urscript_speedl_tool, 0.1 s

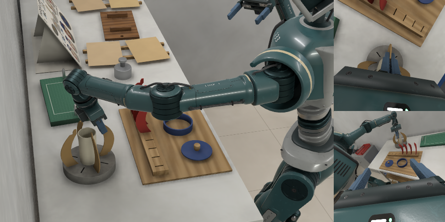R 298 813 1748, -59 34 -73, -72 19 67, 110. L -174 1023 1353, 31 94 17, 49 -1 -87, 3. Base. Camera 1161, 2 57 82, 100 -3 0

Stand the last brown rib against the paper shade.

speedl(in_tool([0.000, 0.000, 0.000, 0.00, 0.00, 0.00]), a=5) # right
rq_move(0) # right
speedl(in_tool([-0.007, 0.001, 0.020, 0.00, 0.00, 0.00]), a=5) # left
rq_move(255) # left
set_base([0.000, 0.000, 0.00])
